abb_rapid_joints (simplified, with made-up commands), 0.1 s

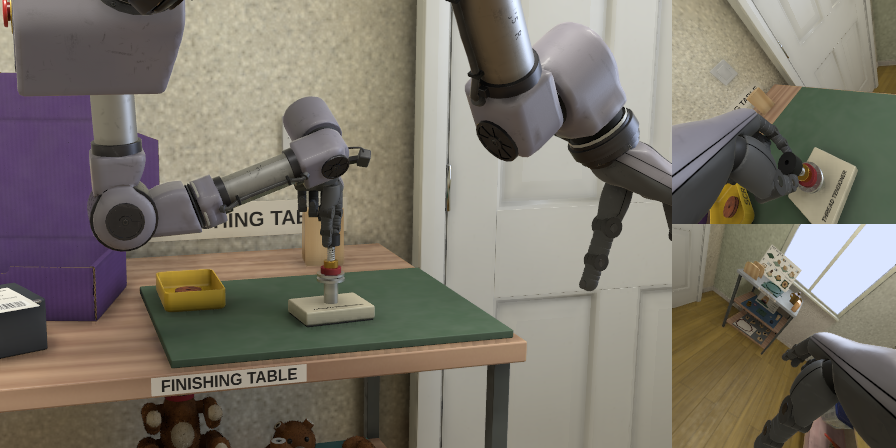R joints -45 118 120 16 -27 103, 487 -386 271, 0 0 -100, 100 0 0, 96, tips 15 -12 123, 26 105 124, 5 106 125, -16 106 122, -40 102 103. L joints -4 5 114 -30 -94 61, 390 391 152, 0 3 -100, -39 -92 -2, 13, tips 15 -27 124, 22 -66 125, 5 -44 72, -11 -40 64, -27 -38 58. Torso joints 787. Base. Camera -78 -1260 524, 27 94 -20, 96 -28 0
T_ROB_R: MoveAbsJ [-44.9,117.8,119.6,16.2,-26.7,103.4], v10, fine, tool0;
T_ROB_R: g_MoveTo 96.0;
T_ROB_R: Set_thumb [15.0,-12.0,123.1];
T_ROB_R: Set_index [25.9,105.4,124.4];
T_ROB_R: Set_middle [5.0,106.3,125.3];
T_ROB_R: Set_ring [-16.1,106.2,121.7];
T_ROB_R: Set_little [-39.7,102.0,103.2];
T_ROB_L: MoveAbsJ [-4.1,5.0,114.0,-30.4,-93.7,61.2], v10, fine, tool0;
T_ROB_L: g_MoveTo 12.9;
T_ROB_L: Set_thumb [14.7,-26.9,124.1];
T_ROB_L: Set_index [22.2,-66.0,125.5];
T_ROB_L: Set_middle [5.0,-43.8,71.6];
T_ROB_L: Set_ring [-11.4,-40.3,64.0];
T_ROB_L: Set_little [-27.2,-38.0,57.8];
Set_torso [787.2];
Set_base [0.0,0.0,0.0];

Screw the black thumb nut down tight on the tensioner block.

T_ROB_R: MoveAbsJ [-44.9,117.8,119.6,16.0,-26.7,103.7], v10, fine, tool0;
T_ROB_L: MoveAbsJ [-12.3,15.3,121.6,-12.4,-81.5,45.6], v800, fine, tool0;
T_ROB_L: g_MoveTo 0.0;
T_ROB_L: Set_thumb [15.8,-38.1,121.8];
T_ROB_L: Set_index [21.3,-55.1,122.1];
T_ROB_L: Set_middle [5.0,-43.8,68.6];
T_ROB_L: Set_ring [-11.4,-40.3,61.0];
T_ROB_L: Set_little [-27.1,-38.0,55.9];
Set_base [0.0,0.1,0.0];
